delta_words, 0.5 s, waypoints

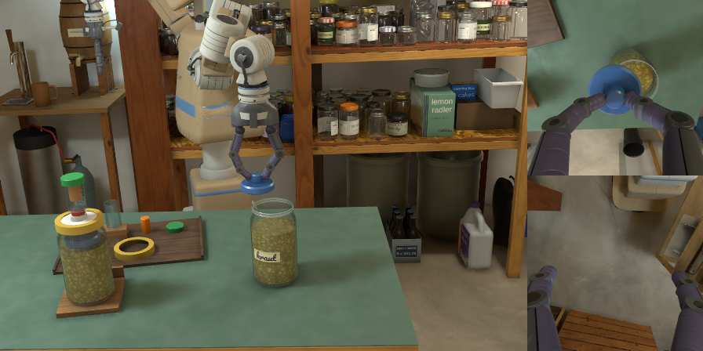R -557 370 2090, 0 100 0, 20 0 -98, 126, tips 0 -74 146, 0 74 147. L -34 436 1186, -2 100 0, 100 1 -6, 19, tips 0 18 146, 0 -17 147. Base. Camera 668, -2 35 94, 100 5 0

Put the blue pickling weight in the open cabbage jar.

R right 0 L right 27 down 7 near 21 tipnear 1 ccw 6 tipright 1 close 15t500490496i500515494 B500500500
